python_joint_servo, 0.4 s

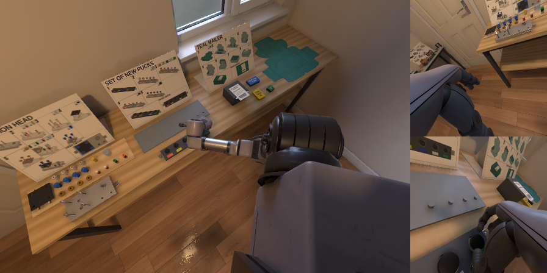R joints -11 20 89 -15 -86 104, 313 -507 22, 1 2 -100, -17 -99 -2, 19, tips 13 23 108, 23 70 110, 5 44 65, -12 42 57, -28 39 52. L joints -29 20 141 8 -74 16, 321 310 187, 0 0 -100, -100 0 0, 96, tips 15 12 123, 26 -105 124, 5 -106 125, -16 -106 122, -40 -102 103. Torso joints 612. Base. Camera 176 -60 865, 11 -43 -89, -97 -25 0
right.servo_j([-0.187, 0.356, 1.559, -0.262, -1.505, 1.822])
right.gripper.move(0.019)
right.move_thumb(0.013, 0.023, 0.108)
right.move_index(0.023, 0.070, 0.110)
right.move_middle(0.005, 0.044, 0.065)
right.move_ring(-0.012, 0.042, 0.057)
right.move_little(-0.028, 0.039, 0.052)
left.servo_j([-0.501, 0.340, 2.456, 0.144, -1.290, 0.273])
left.gripper.move(0.096)
left.move_thumb(0.015, 0.012, 0.123)
left.move_index(0.026, -0.105, 0.124)
left.move_middle(0.005, -0.106, 0.125)
left.move_ring(-0.016, -0.106, 0.122)
left.move_little(-0.040, -0.102, 0.103)
torso.move(0.612)
base.move(0.000, 0.000, 0.000)

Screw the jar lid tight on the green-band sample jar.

right.servo_j([-0.460, 0.545, 1.696, -0.107, -0.892, 1.203])
right.move_thumb(0.015, 0.023, 0.109)
right.move_middle(0.005, 0.044, 0.073)
right.move_ring(-0.012, 0.040, 0.065)
right.move_little(-0.027, 0.038, 0.058)
left.servo_j([-0.501, 0.338, 2.455, 0.142, -1.290, 0.271])
